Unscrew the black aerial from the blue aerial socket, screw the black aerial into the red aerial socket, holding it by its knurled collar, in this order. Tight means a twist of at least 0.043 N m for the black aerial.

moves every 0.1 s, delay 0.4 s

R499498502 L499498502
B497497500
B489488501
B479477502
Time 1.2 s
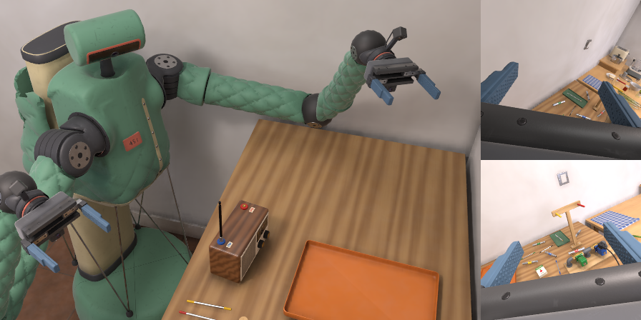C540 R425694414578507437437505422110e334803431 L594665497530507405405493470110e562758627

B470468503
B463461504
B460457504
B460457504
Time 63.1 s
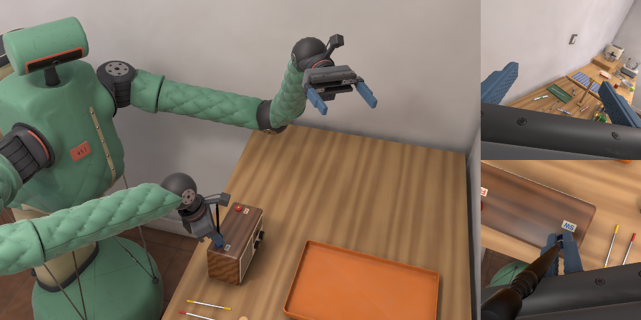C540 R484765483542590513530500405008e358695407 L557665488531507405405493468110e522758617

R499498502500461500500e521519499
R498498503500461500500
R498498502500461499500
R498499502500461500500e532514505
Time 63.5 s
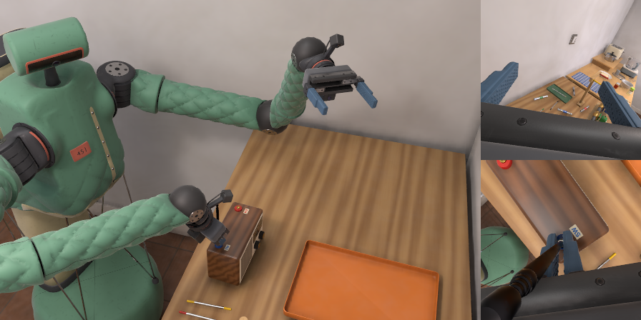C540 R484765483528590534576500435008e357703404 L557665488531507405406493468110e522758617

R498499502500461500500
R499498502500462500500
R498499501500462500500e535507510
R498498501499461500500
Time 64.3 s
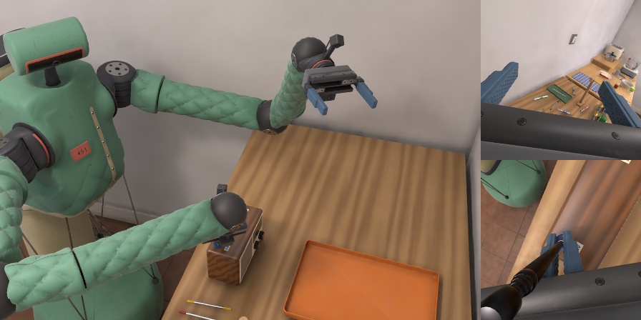C540 R483765483483589541592499540008e376713407 L557665488531507405406493468110e522758617

R499495500499461500500e531500515
R500495500499464500500e526484517
R499495501499471500500e518471517
R499495501500480500500e513472515
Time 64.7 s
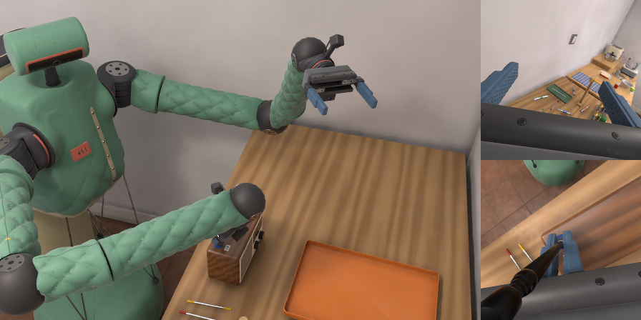C540 R482765483464590526557499582008e387713411 L557665488531507405405493468110e522758617

R499496500500490499500
hold
R499499500
hold
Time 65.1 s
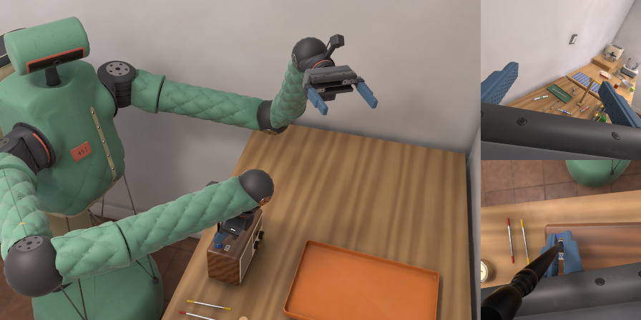C540 R482763483456590506513500599008e395707417 L557665488531507405406493468110e522758617

R499496501
R499491501500500501500
R502487507500499501500
R509486520500497500500
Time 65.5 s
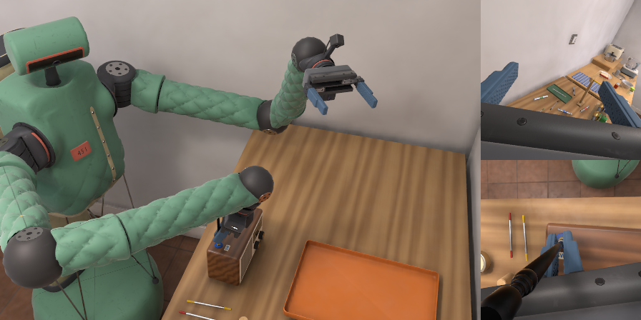C540 R482763483456590504508500600008e396702419 L557665488531507405406493468110e522758617

R515489532499495500500e531495521
R518494538499495500500e536495525
R518499540500495500500e537500525
R518501539500496500500e536505524
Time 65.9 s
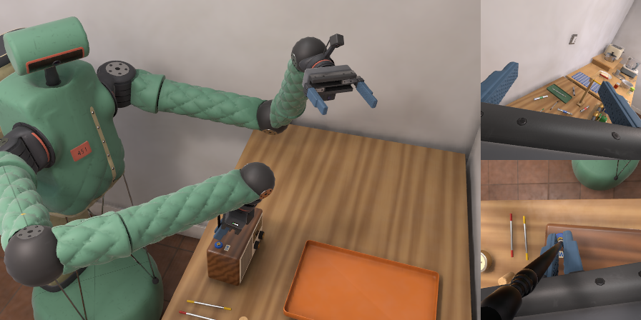C540 R483760484456589504507499600008e396702419 L557665488531507405406493468110e522758617

R518504538500496500500e536506526
R518506538500496499500e535506527
R515506533500496499500
R510507525500497500500
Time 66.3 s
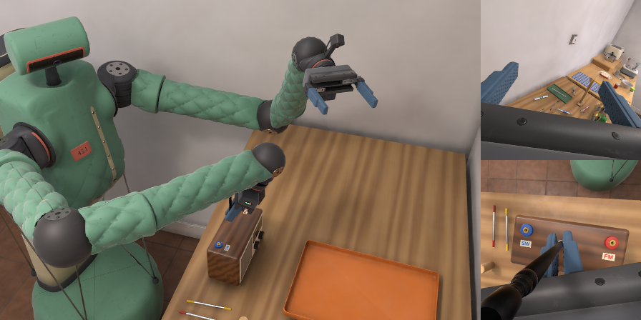C540 R490758499455589500500500600008e408698428 L557665488531507405406493468110e522758617

R505505514
R502502506
hold
hold
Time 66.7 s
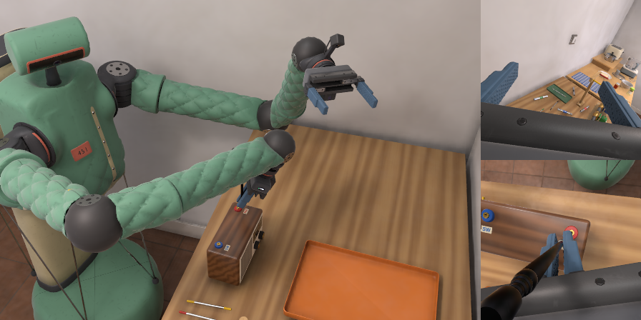C540 R497761514455589497494500600008e420699438 L557665488531507405405493468110e522758617

hold
hold
hold
R498499499
hold
